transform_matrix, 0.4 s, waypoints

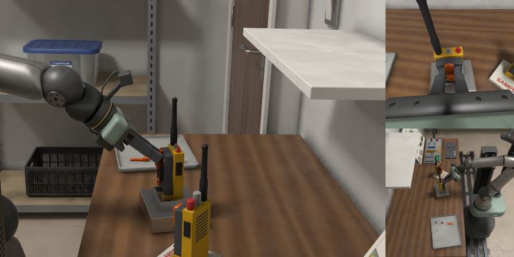R 25 -336 141, 15 -76 -64, -98 -19 0, 16. Base. Camera -979 -330 527, 95 -8 -31, -7 -100 3
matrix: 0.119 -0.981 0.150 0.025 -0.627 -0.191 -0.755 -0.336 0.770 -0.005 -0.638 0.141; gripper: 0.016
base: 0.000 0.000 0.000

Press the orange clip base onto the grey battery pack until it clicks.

matrix: 0.118 -0.981 0.153 0.025 -0.638 -0.192 -0.746 -0.336 0.761 -0.010 -0.649 0.124; gripper: 0.000
